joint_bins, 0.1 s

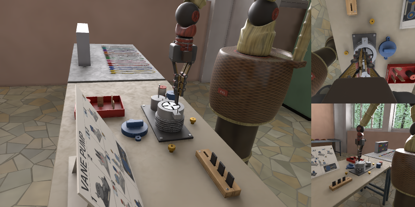R joints -4 13 40 96 1 30 -69, 537 41 191, 1 1 -100, 95 -30 0, 4. Torso joints 357. Base. Camera 1084 655 515, -53 -73 -43, -83 56 7

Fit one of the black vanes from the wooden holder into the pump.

128 128 128 128 128 128 128 0 128 128 128 128
